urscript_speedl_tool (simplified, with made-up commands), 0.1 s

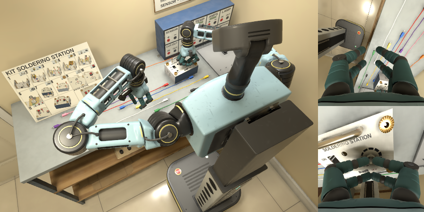R 120 891 853, 6 99 -15, 96 -1 27, 5, tips 19 -10 109, 19 11 109, -19 6 107, -19 -6 108. L -118 742 505, 0 100 0, -72 0 70, 21, tips 18 18 131, 19 -19 131, -19 -19 131, -19 19 131. Base. Camera 963, -4 84 54, 100 5 0

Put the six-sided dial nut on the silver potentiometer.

right: speedl(in_tool([0.008, 0.019, -0.002, -0.15, -0.38, -0.95]), a=5)
right: rq_move(220)
right: set_thumb([0.000, -0.021, -0.001])
right: set_index([0.000, 0.021, -0.001])
right: set_middle([0.000, 0.026, -0.006])
right: set_ring([0.000, -0.026, -0.006])
left: speedl(in_tool([0.000, 0.000, 0.000, 0.00, 0.00, 0.00]), a=5)
left: rq_move(206)
left: set_thumb([0.000, 0.000, 0.000])
left: set_index([0.000, 0.000, 0.000])
left: set_middle([0.000, 0.000, 0.000])
left: set_ring([0.000, 0.000, 0.000])
set_base([0.000, 0.000, 0.00])
